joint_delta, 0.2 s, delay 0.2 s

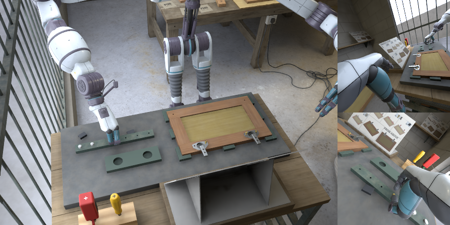R joints 96 90 -115 110 59 -23 29, 553 -529 57, 8 2 -100, 98 17 9, 8, tips 24 38 133, 26 78 135, 8 54 93. L joints 52 53 -34 83 111 -68 -43, 712 318 191, -4 -42 -91, -55 76 -33, 119, tips 21 14 152, 30 -130 154, 6 -130 154. Torso joints 557. Base. Camera 1407 -522 1078, -67 18 -72, 26 96 0

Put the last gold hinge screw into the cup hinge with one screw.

R491495496496470513527501t500500500i500500500m500500500 Lt500500500i500500500 B500500500
